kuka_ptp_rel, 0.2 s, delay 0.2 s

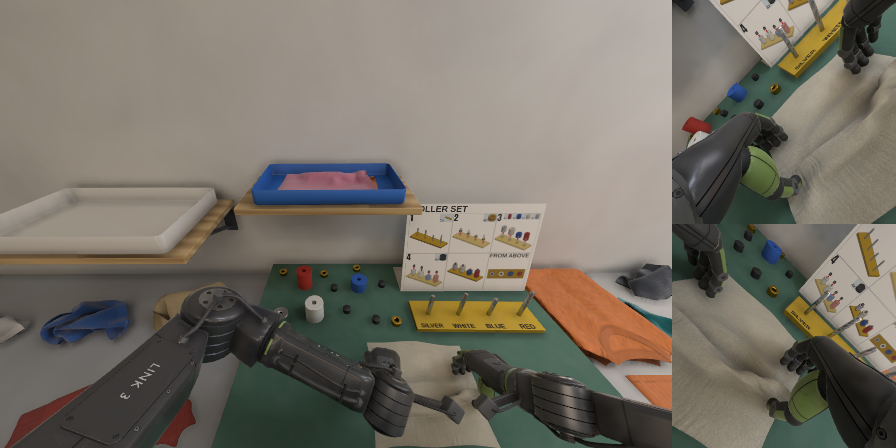R joints 77 81 -116 128 -159 41 -107, 371 -301 15, 1 1 -100, 99 15 2, 52, tips 16 16 124, 21 84 125, 4 82 125, -12 83 122, -28 85 109. L joints 74 -1 -110 103 31 -83 105, 375 -114 16, 4 -1 -100, -98 21 -4, 54, tips 16 -15 124, 21 -84 125, 4 -83 126, -13 -85 122, -27 -86 109. Torso joints 469. Base. Head 0 32. Camera 112 -1 612, 85 0 -52, 0 -100 0

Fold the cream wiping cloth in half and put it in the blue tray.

R: PTP_REL {A1 0.08, A2 -0.19, A3 0.06, A4 -0.20, A5 0.27, A6 -0.02, A7 -0.12}
R: GRIP(51.3)
R: SET_thumb({thumb_x 1.3, thumb_y 15.8, thumb_z -0.1})
R: SET_index({index_x -0.1, index_y 0.5, index_z 0.1})
R: SET_middle({middle_x 0.0, middle_y -2.5, middle_z 0.2})
R: SET_ring({ring_x 0.0, ring_y -4.4, ring_z 0.1})
R: SET_little({little_x 0.1, little_y -3.9, little_z -0.1})
L: PTP_REL {A1 0.02, A2 0.05, A3 0.09, A4 -0.37, A5 0.08, A6 0.32, A7 -0.30}
L: GRIP(51.5)
L: SET_thumb({thumb_x 0.8, thumb_y -7.4, thumb_z 0.8})
L: SET_middle({middle_x 0.0, middle_y -0.3, middle_z 0.1})
L: SET_little({little_x 0.0, little_y -0.1, little_z 0.0})
